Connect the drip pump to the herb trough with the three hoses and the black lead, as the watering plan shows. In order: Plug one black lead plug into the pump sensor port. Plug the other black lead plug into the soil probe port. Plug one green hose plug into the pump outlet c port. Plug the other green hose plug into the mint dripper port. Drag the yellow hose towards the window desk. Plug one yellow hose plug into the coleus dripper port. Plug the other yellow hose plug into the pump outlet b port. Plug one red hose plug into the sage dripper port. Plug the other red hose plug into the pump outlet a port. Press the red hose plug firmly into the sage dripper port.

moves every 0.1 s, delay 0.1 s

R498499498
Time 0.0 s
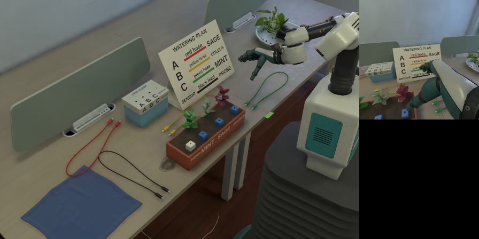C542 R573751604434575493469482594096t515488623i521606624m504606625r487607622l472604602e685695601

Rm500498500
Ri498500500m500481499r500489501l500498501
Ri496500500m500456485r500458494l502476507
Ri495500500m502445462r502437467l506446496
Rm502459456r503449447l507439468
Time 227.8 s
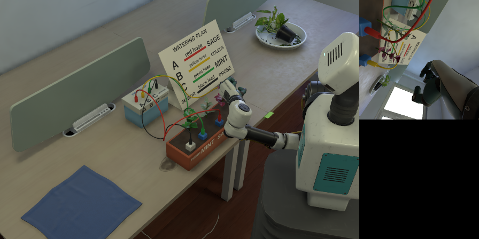C542 R560754578550513586414492551015t517526606i517568608m506543574r490540566l479539559e623779516

R512530473498475491500
R511534471496476489500
R506537469495476489500
R497538469495476491500
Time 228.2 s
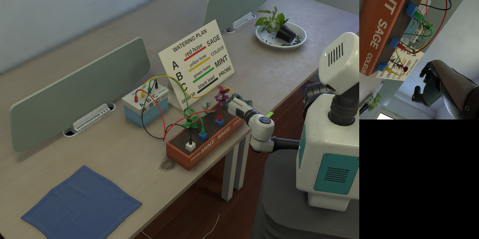C542 R563766568521512597402505520015t517526606i517568608m506543574r490540566l479539559e650773509

R479535472495476497500
R463529479496479503500
R457523493498484507500
R461520506499490508500
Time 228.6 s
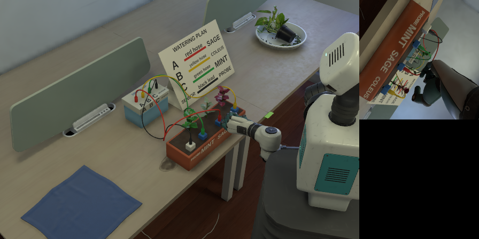C542 R553780558492517598401507490015t517526606i517568608m506543574r490540566l479539559e659768501

R474516514500494506500
R487511513
R496506508501499501500
hold
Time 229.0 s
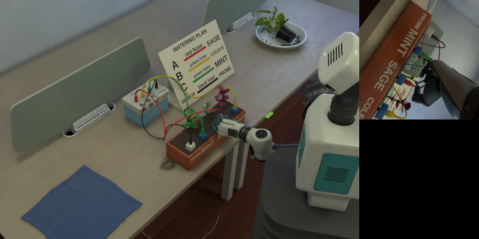C542 R545786563484516597401501483015t517526606i517568608m506543574r490540566l479539559e654770511

hold
hold
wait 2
R498499500
hold
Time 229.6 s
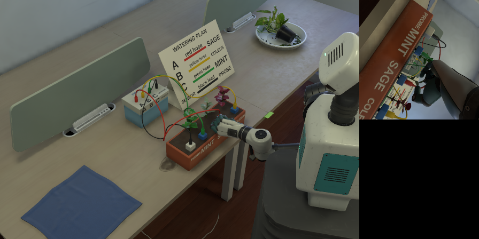C542 R545786563483515597401500483015t517526606i517568608m506543574r490540566l479539559e654770512

hold
hold
R498501506
R497504513
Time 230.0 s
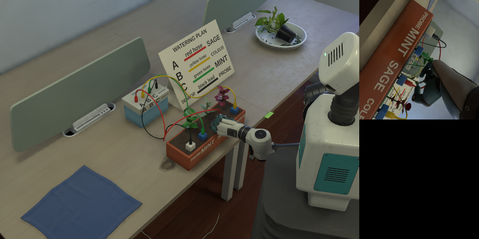C542 R544786563484515597401500483015t517526606i517568608m506543574r490540566l479539559e653770512

R496505518
R496505518499500500500
R496504518
R497504516
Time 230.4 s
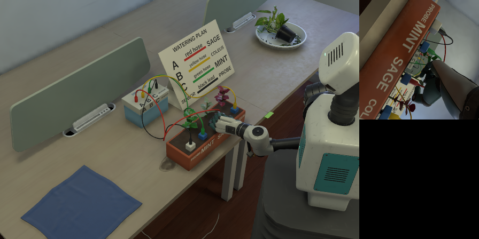C542 R543789570483516597401500483015t517526606i517568608m506543574r490540566l479539559e652768520

R497502510
R498500504
R499499500
hold
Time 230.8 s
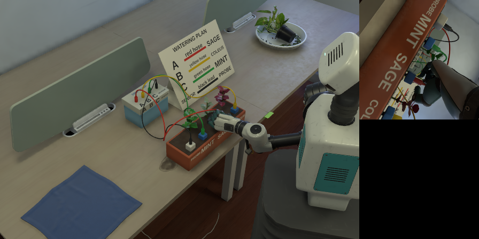C542 R542790574483516597401500483015t517526606i517568608m506543574r490540566l479539559e651766525

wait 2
R498499498t501504500i501495500
R497499498
Rt500504500i500495500
Rt500501500i500495500
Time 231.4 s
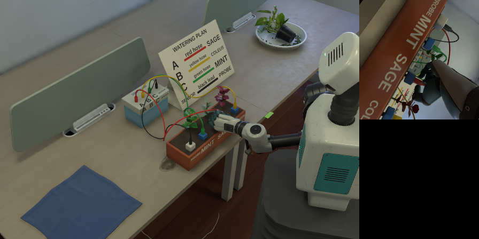C542 R542790574483516597401500483010t518529607i518564608m507543574r490540566l479539559e651767524

R499499499t499497500i500495500
Rt500497500i501495500
Ri501495500
Ri501495500
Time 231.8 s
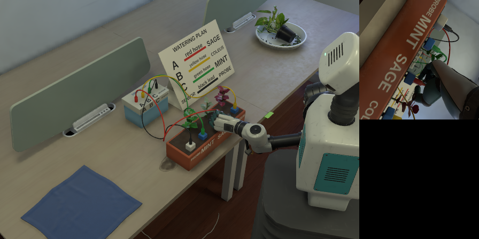C542 R542790574483516597401500483009t517527607i518558608m507543574r490540566l479539559e651767524

Ri500495500
Rt500503499i500498499
Rt501510496i502493494m500500498r500501498l500500499
Rt502518492i504486489m500500497r500500497l501500497
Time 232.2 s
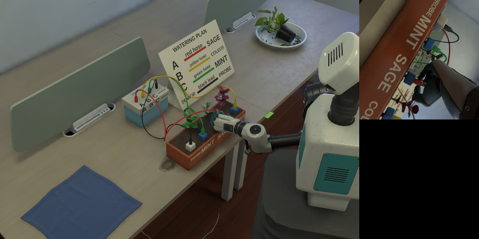C542 R542790574483516597401500483006t517528606i519555608m507543574r490540566l479539559e651767524

Rt502521489i504481486m500500497
R500499498m500500497r500500497l501501497
Rt503520489i505478485m500500497r500500497l501501497
Rm500500497
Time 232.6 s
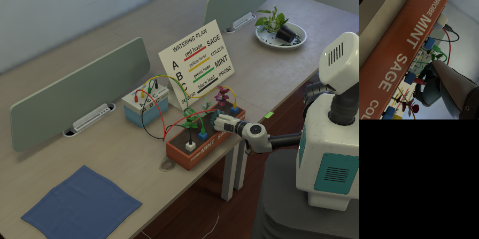C542 R542790574483516597401500483001t517533606i519556608m507543570r490540562l479539556e651767524

Rm500500497r500500497l500500498
hold
Ri505478483m500500497r500501497l500500498
R500499500
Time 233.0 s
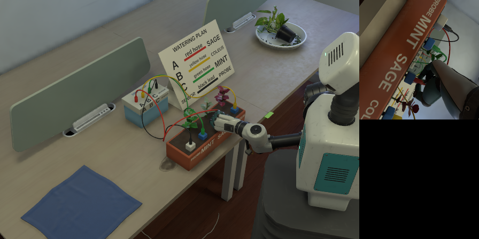C542 R542790574483516597401500483001t518533607i519555608m507543567r490540559l479540553e651767524

R504499502t502519487m500500497l500501498
R505502502m500501498r499501499
R505505502
R504508501
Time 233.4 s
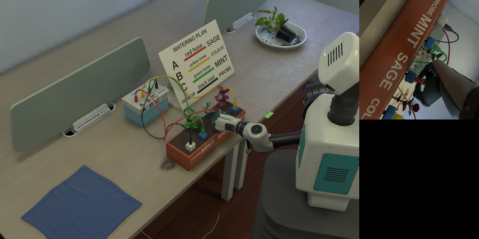C542 R543790574483516597401500483001t518534606i519556609m507544564r490541557l479541551e652765526

R504510501t502517489m500501499r500501499l500501500
R505511502
Rt504518489r500501499
hold
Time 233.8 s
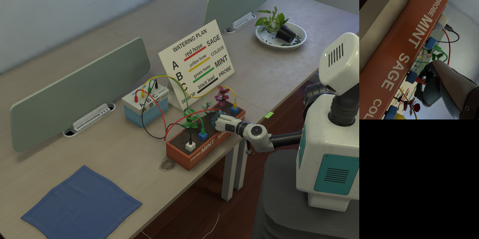C542 R543791574483516597402499483001t515536605i518557609m507545563r490542556l478542551e652765526

R505508501
hold
hold
R502502500t504515491i505478484
R500497498t505513493i505479486
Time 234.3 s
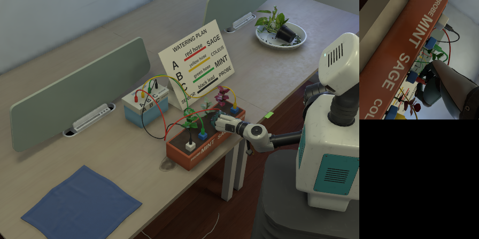C542 R544791574483516597402499483000t515536604i518558609m507545563r490543556l478542551e652765526

R500497498t504512494i504480487
Rt503511494i504481488
R501498499501500500500t502511494i504482488
hold
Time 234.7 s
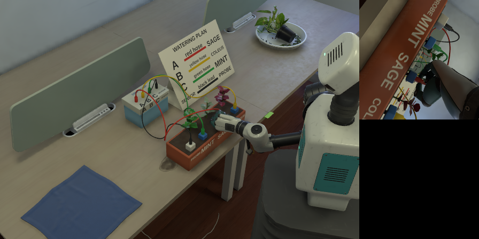C542 R543790574483517597401500483001t517535605i519557609m507545563r490543556l478542551e652765526

Rt502510494i504483489
hold
Rt501505497i502491495
Rt499500500i500499500
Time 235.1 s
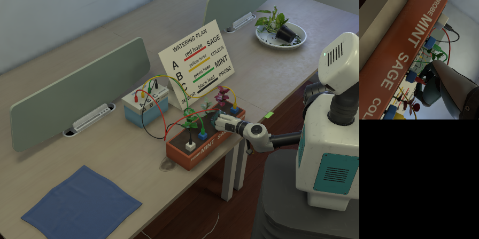C542 R544790574483516597401500483001t517535605i518558609m507545563r490543556l478542551e652765526

Rt500498500i500502500
Rt500495500i500503499
Rt500490500i499511498m500499503r500499502l500499501
R499499499t498478506i497523498m500499507r500497503l500500503
Rt498484504m500498507r500498506l500499503
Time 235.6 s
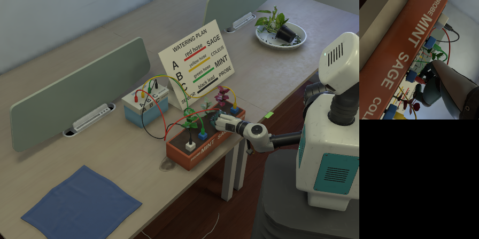C542 R544790574483516597401500483009t517530605i518563609m507545563r490542556l478542551e652765526

Rt499491501i499510500m500499507r500499504l501498506
Rt500499499i500500501m500500505r500500503
Ri500497501r500500502l500500503
R500498494r500500502l500500502
